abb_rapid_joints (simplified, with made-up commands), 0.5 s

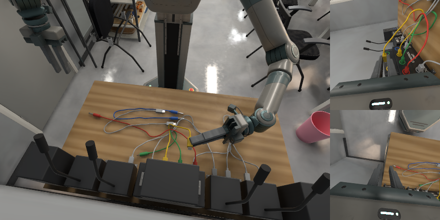R joints 103 74 -104 126 -96 80 -128, 498 -401 204, 17 0 -99, 0 100 0, 30. L joints 39 41 -47 81 146 -39 -4, 728 148 176, 43 -90 -1, 1 1 -100, 14. Torso joints 762. Base. Camera 933 81 693, -52 -7 -85, -13 99 0
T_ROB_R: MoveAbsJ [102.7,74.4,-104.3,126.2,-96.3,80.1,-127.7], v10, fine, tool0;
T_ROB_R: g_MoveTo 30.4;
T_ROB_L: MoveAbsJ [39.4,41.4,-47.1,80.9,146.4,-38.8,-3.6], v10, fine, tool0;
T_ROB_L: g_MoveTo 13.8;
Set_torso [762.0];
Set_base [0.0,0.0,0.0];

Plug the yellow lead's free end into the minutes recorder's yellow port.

T_ROB_R: MoveAbsJ [102.7,74.5,-104.3,126.4,-96.3,80.1,-127.7], v10, fine, tool0;
T_ROB_L: MoveAbsJ [40.1,34.9,-40.8,70.9,140.0,-45.7,-1.8], v80, fine, tool0;
T_ROB_L: g_MoveTo 0.0;
Set_base [-0.2,0.0,0.0];
